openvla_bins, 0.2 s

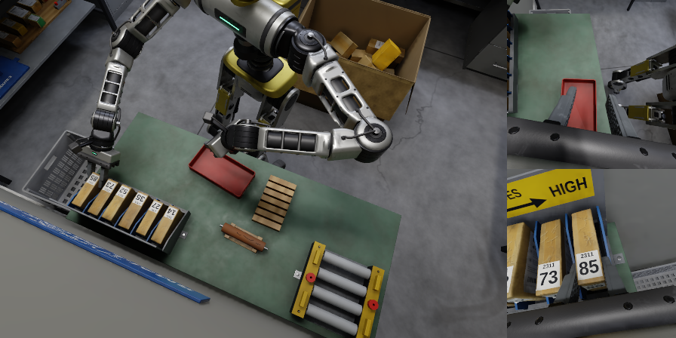R -512 40 947, -31 89 35, -92 -36 12, 32. L -117 -91 879, -48 -8 87, 68 -67 31, 46. Base. Camera 987, 4 -39 -92

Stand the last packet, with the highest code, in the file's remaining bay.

128 128 128 128 128 128 98 128 128 128 128 128 128 107 128 128 128
